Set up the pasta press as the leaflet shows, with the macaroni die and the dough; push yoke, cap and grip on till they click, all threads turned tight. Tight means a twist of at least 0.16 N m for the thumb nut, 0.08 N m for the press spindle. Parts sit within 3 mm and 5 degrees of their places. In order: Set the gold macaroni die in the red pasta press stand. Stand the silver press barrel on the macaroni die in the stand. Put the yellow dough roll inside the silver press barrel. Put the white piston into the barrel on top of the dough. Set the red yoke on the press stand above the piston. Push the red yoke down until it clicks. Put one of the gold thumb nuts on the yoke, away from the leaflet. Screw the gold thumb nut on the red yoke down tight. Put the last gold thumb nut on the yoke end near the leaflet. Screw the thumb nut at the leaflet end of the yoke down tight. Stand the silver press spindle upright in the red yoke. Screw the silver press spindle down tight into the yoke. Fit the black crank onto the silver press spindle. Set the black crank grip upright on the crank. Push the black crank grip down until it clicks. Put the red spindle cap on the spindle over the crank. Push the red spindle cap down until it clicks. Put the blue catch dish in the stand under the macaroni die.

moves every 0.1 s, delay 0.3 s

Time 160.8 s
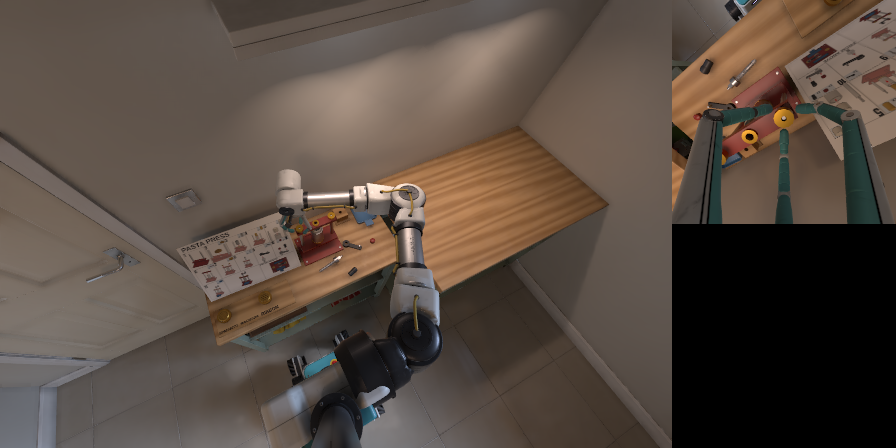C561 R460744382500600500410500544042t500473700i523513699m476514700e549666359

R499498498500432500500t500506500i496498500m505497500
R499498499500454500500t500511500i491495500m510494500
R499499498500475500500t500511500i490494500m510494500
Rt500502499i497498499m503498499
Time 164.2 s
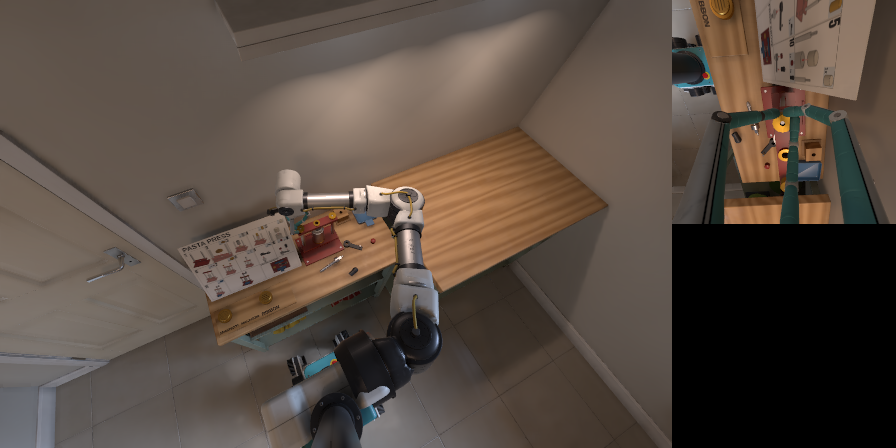C561 R460744382499600500516500599014t500486698i510499696m509514693e550670358

R499486498500488500500t500497500i503501500m499500500
R502489499500478500500t500495501i504503501m492501502
R507493500500468500500t500489501i510509502m478502504
R509496501500465500500t500489501i510511503m475501505
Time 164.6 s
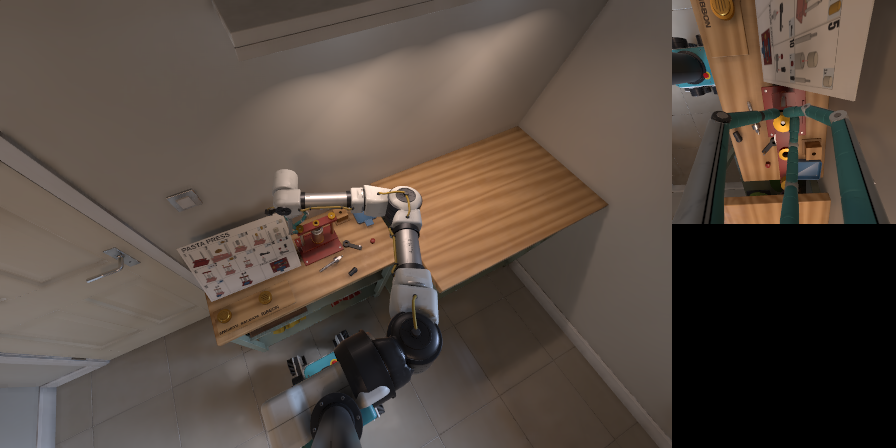C561 R458742382500600500514500599015t500485698i510500696m509514693e547668359

R507498500500467500500t500494501i508509502m480500504
R503499499500475500500i504505502m489499503
Rt500500501m494499501
hold
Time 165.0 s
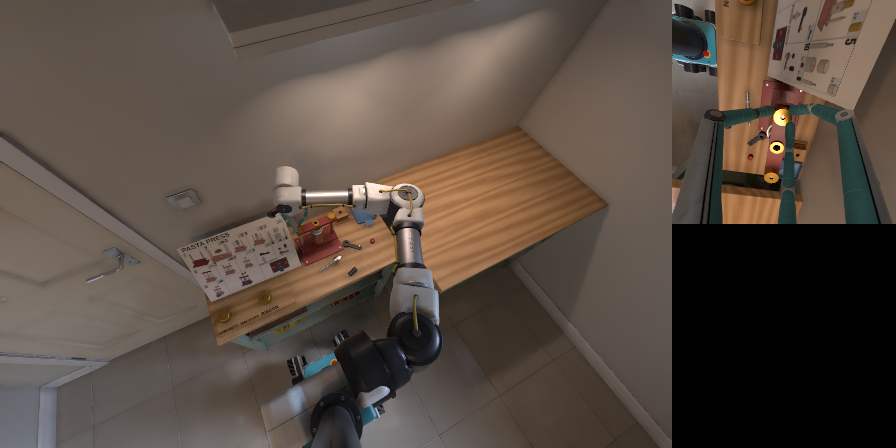C561 R460740382500600500481500598034t500474699i520509698m486515698e549667359

Ri500501500
R500499499501499500500
hold
hold
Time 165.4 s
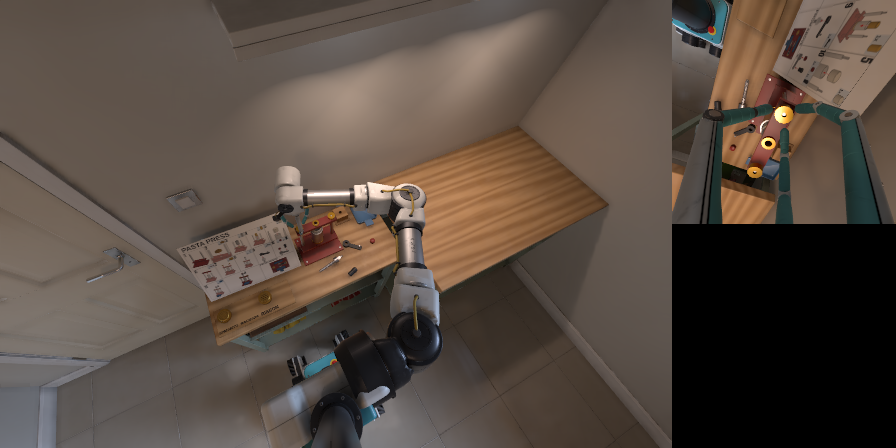C561 R460740382500600500465500594041t500473700i523513700m477514699e549667359

hold
hold
hold
hold
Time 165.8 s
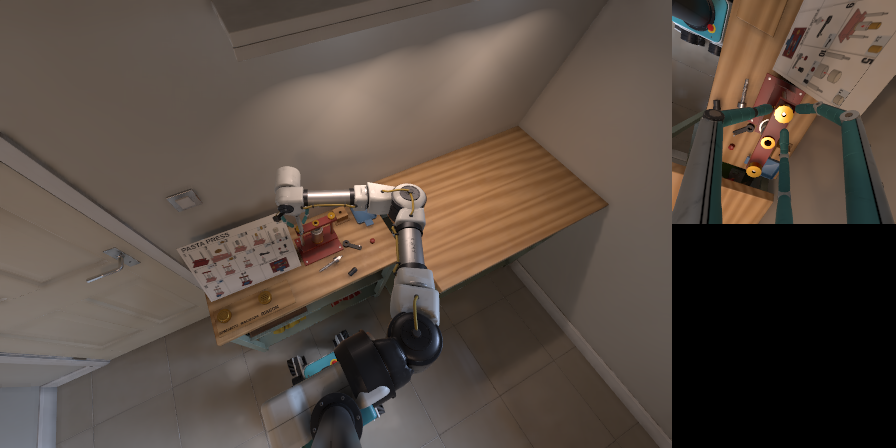C561 R460741382500600500464500593041t500473700i523513700m477514699e549667359

R500499499
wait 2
R500506498
R499512498t500504500i497498500m502498500
R500513498t500509500i493496500m506496500
R499509499t500511500i490494500m510494500
Rt500506500i495497500
Rt500502499i498499499m500499500
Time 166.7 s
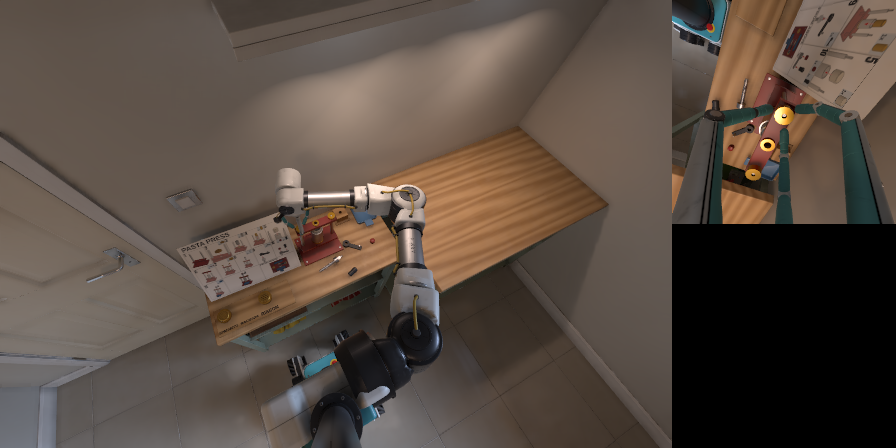C561 R460743382500600500465500594034t500478700i520512700m479512699e549668358

Rt500511496i488493495m510494496
Rt500520493i477487491m521488491
Rt500526490i470483486m529483486
Ri470483487m528483487
